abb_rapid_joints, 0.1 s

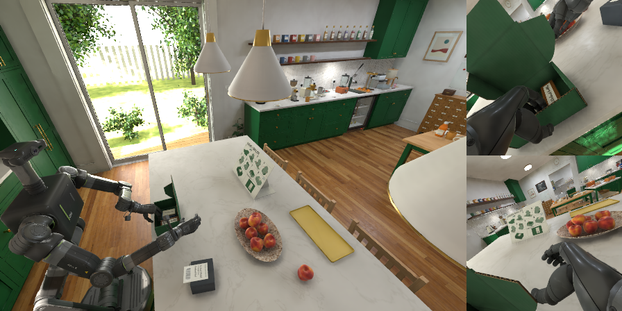R joints 38 17 -5 74 65 -56 22, 648 -171 132, 18 87 -47, 98 -16 8, 62, tips 15 8 124, 22 85 126, 4 85 126, -13 86 122, -27 88 109. L joints 47 11 -68 109 6 -99 68, 443 -33 53, 15 -1 -99, -99 2 -15, 27, tips 15 -26 125, 21 -68 125, 4 -68 125, -12 -68 121, -27 -70 109. Torso joints 380. Base. Camera 613 -997 1042, 30 80 -53, 93 -36 -1
T_ROB_R: MoveAbsJ [38.2,17.5,-4.7,73.6,64.9,-55.7,22.0], vmax, fine, tool0;
T_ROB_R: g_MoveTo 61.7;
T_ROB_R: Set_thumb [15.2,8.3,124.4];
T_ROB_R: Set_index [21.5,84.8,125.9];
T_ROB_R: Set_middle [3.6,85.2,125.7];
T_ROB_R: Set_ring [-12.7,86.2,121.8];
T_ROB_R: Set_little [-27.1,87.8,109.1];
T_ROB_L: MoveAbsJ [47.0,10.9,-67.6,109.3,5.5,-98.6,68.4], vmax, fine, tool0;
T_ROB_L: g_MoveTo 26.8;
T_ROB_L: Set_thumb [14.8,-26.0,124.5];
T_ROB_L: Set_index [21.1,-68.1,124.9];
T_ROB_L: Set_middle [4.4,-67.5,125.0];
T_ROB_L: Set_ring [-12.5,-67.9,121.4];
T_ROB_L: Set_little [-27.4,-69.7,109.3];
Set_torso [379.6];
Set_base [0.0,0.0,0.0];

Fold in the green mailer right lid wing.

T_ROB_R: MoveAbsJ [38.2,17.5,-4.7,73.7,64.8,-55.7,22.1], vmax, fine, tool0;
T_ROB_R: g_MoveTo 62.0;
T_ROB_R: Set_thumb [15.4,8.1,124.4];
T_ROB_R: Set_index [21.5,84.7,125.6];
T_ROB_R: Set_middle [3.6,85.4,125.7];
T_ROB_R: Set_ring [-12.9,86.4,121.6];
T_ROB_L: g_MoveTo 17.5;
T_ROB_L: Set_thumb [14.8,-31.6,124.5];
T_ROB_L: Set_index [21.1,-64.7,124.9];
T_ROB_L: Set_middle [4.4,-63.5,125.0];
T_ROB_L: Set_ring [-12.5,-63.0,121.4];
T_ROB_L: Set_little [-27.4,-65.1,109.3];
Set_base [0.1,0.0,0.0];
